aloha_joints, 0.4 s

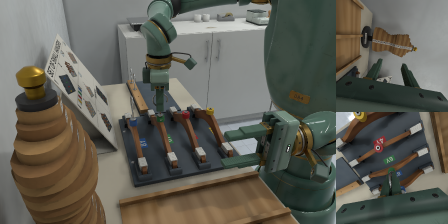R joints 81 46 -86 99 110 -102 -60, 482 -229 132, 0 0 -100, 56 83 0, 3. L joints 38 37 -68 111 -34 -52 15, 540 78 189, 93 -36 0, 0 1 100, 52. Torso joints 354. Base. Camera 869 322 487, -53 -70 -49, -80 60 0
[0.666, 0.642, -1.191, 1.941, -0.599, -0.902, 0.260, 0.47, 1.412, 0.796, -1.504, 1.733, 1.924, -1.783, -1.047, 0.03, 0.354, 0.000, 0.000, 0.000]

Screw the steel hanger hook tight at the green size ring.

[0.667, 0.642, -1.191, 1.941, -0.598, -0.902, 0.259, 0.47, 1.504, 0.797, -1.629, 1.735, 1.932, -1.689, -0.133, 0.00, 0.353, 0.000, 0.000, 0.000]
